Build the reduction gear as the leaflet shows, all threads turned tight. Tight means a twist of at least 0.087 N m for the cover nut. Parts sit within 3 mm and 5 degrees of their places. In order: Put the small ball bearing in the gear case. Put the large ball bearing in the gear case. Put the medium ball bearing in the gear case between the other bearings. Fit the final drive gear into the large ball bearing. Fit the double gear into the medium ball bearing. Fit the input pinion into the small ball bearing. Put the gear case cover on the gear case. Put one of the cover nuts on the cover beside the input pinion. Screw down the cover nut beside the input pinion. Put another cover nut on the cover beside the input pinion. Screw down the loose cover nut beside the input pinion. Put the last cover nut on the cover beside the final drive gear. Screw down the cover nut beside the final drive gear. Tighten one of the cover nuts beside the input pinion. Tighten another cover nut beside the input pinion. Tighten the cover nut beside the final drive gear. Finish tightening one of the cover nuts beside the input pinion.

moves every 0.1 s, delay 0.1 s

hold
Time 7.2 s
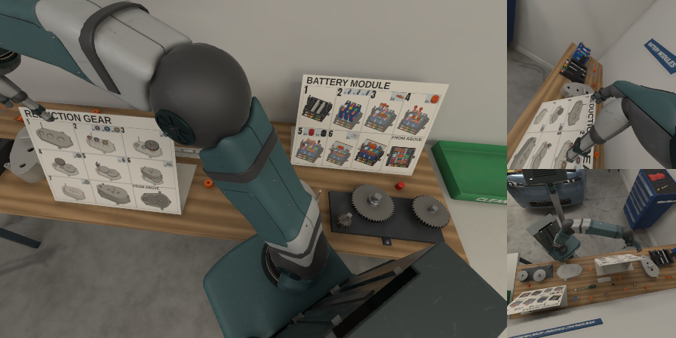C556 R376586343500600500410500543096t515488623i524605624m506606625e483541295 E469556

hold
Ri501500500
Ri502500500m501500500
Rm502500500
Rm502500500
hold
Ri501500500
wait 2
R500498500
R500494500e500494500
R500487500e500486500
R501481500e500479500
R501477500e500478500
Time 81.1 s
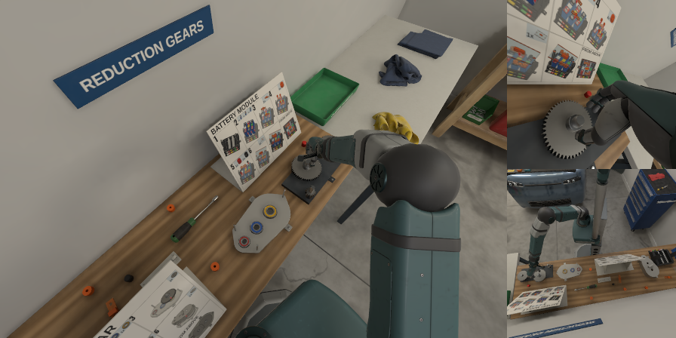C558 R552689377500600500506500600049t515515624i524578625m507578625e550573287 E553558

R500525502
R500517500
R500511500
R500505499500500500500
hold
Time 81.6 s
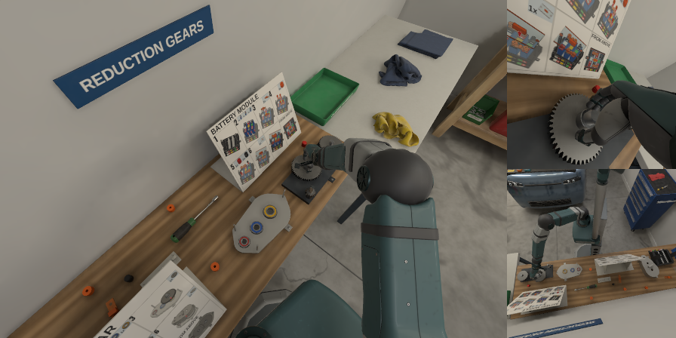C558 R552701378500600500506500600049t515515624i524578625m507578625e550581292 E553558

R500500500
R500500500
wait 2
Rt500505500i500495500m500495500
hold
Ri500495500
Rt500504500i500495500m500495500
Rt500504500i500495500
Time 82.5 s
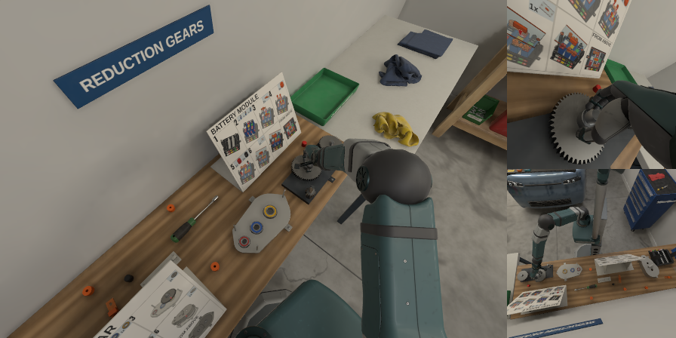C558 R552701378500600500506500600040t515519625i524573625m507574625e550582292 E553558

Rt500504500i500495500m500495500
Rt500505500i500495500m500495500
Rt500505500i500495500m500495500
Rt501506499i500497500m500498500
Rt502519495i499492498m499493497
Rt503532489i498486495m499487494
Rt503535487i497484494m499485493
Rt503535487i497482494m500483494
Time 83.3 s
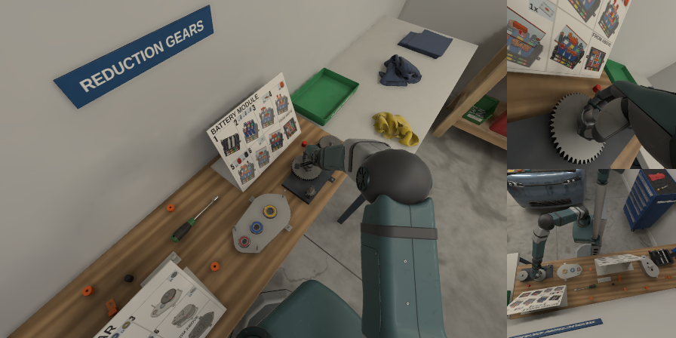C558 R552701378500600500506500600028t515524624i524567625m506567625e550582292 E553558

hold
hold
Rm499484493
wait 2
R500498500
R500497500
R500495500
R500494500
R500493500
R500491500
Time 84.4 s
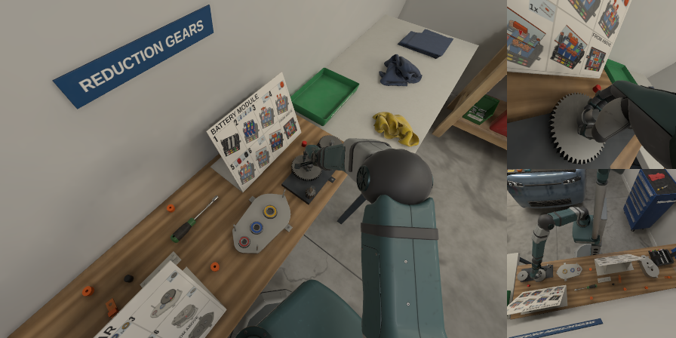C558 R552701377500600500506500600028t515524625i524566625m506567625e550581291 E553558

R500490500
R500489500
R500488500
R501486500
R501477499
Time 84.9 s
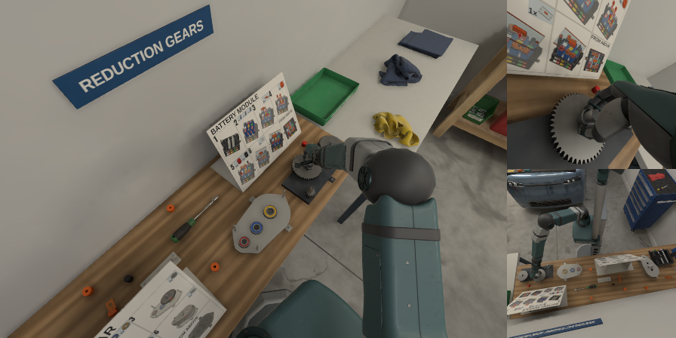C558 R552699378500600500506500600028t515524625i524566625m506567625e550580291 E553558

R500473498
R499471498
R497472496
R496470495500499500500
R493469491
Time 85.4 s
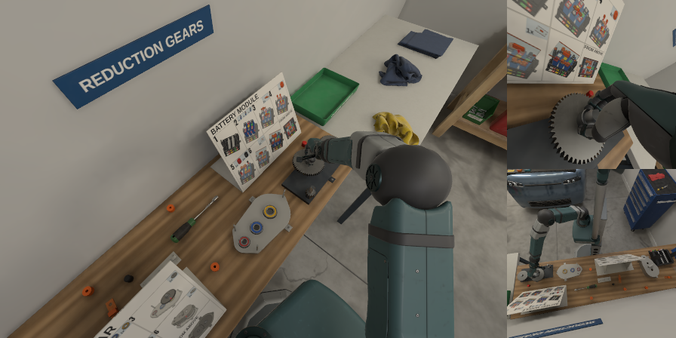C558 R551689377500600500506500600028t515524625i524566625m506567625e550573287 E553558

R490472487500498500500
R487476483500498500500
R485481480500497500500
R482485477500497500500
R479489473500496500500
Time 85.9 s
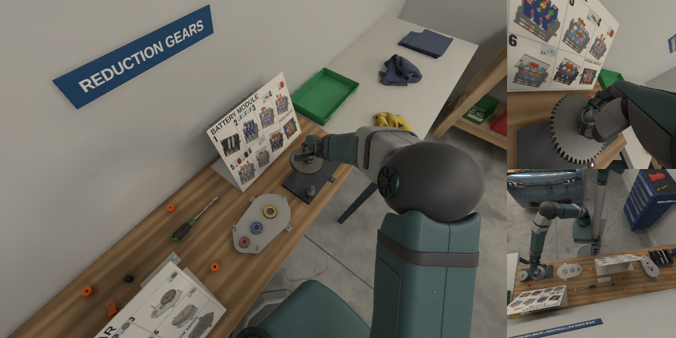C558 R546679370500600500503500600028t515524625i524566625m506567625e547562280 E553558

R476492470500495500500
R474494468500495500500
R473494467500495500500
R473495466499494500500
R472495467499494500500
